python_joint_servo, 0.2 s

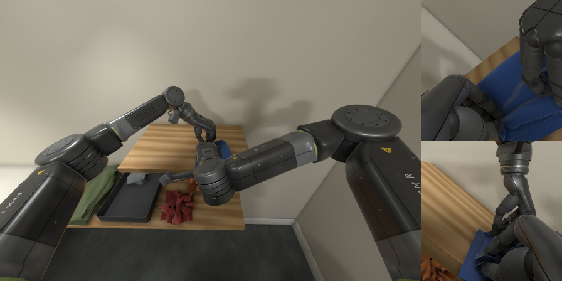R joints 103 16 -102 124 32 -93 107, 445 28 354, 47 5 -88, 88 10 47, 0, tips 14 38 125, 23 49 125, 4 53 126, -13 47 122, -28 49 109. L joints 89 21 -74 65 110 -75 -45, 544 18 356, 0 -5 -100, -3 100 -5, 0, tips 17 -39 124, 23 -51 126, 4 -49 124, -13 -47 121, -27 -49 109. Torso joints 399. Base. Head 0 35. Camera 81 1 707, 81 0 -58, 0 -100 0
right.servo_j([1.804, 0.282, -1.786, 2.166, 0.565, -1.615, 1.867])
right.gripper.move(0.000)
right.move_thumb(0.014, 0.038, 0.125)
right.move_index(0.023, 0.049, 0.125)
right.move_middle(0.004, 0.053, 0.126)
right.move_ring(-0.013, 0.047, 0.122)
right.move_little(-0.028, 0.049, 0.109)
left.servo_j([1.547, 0.358, -1.286, 1.132, 1.919, -1.304, -0.791])
left.gripper.move(0.000)
left.move_thumb(0.017, -0.039, 0.124)
left.move_index(0.023, -0.051, 0.126)
left.move_middle(0.004, -0.049, 0.124)
left.move_ring(-0.013, -0.047, 0.121)
left.move_little(-0.027, -0.049, 0.109)
torso.move(0.399)
base.move(0.000, 0.000, 0.000)
head.move(0.001, 0.618)

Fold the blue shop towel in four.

right.servo_j([1.801, 0.273, -1.784, 2.161, 0.566, -1.618, 1.867])
right.move_thumb(0.017, 0.059, 0.116)
right.move_index(0.020, 0.038, 0.121)
right.move_middle(0.005, 0.045, 0.122)
right.move_little(-0.027, 0.050, 0.109)
left.servo_j([1.544, 0.362, -1.285, 1.132, 1.919, -1.305, -0.795])
left.move_thumb(0.017, -0.057, 0.117)
left.move_index(0.020, -0.040, 0.121)
left.move_middle(0.004, -0.045, 0.122)
left.move_ring(-0.013, -0.048, 0.121)
